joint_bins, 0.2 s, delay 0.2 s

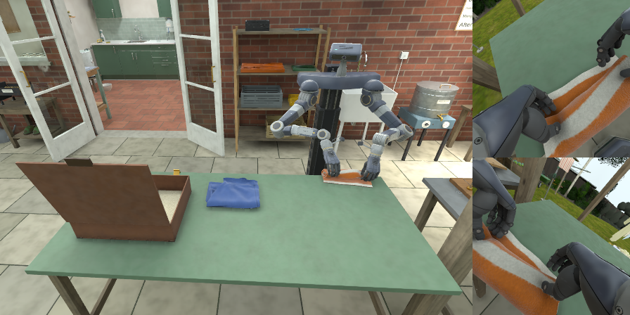R joints 49 56 -94 105 25 -61 57, 515 -92 853, 11 15 -98, 98 14 13, 28, tips 14 24 124, 21 67 126, 4 67 126, -13 68 122, -27 70 109. L joints 34 58 -78 87 51 -74 42, 518 76 834, -28 -15 -95, -95 16 26, 24, tips 15 -26 124, 21 -65 125, 4 -65 125, -13 -65 121, -28 -67 110. Torso joints 549. Base. Camera 1811 -605 1744, -85 -5 -52, -5 100 -2

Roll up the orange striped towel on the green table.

139 122 118 146 120 117 132 70 129 129 128 128 128 128 128 128 128 128 129 128 128 129 128 139 120 117 144 101 141 137 77 128 128 128 128 128 128 128 128 128 128 128 128 128 128 128 128 128 128 128
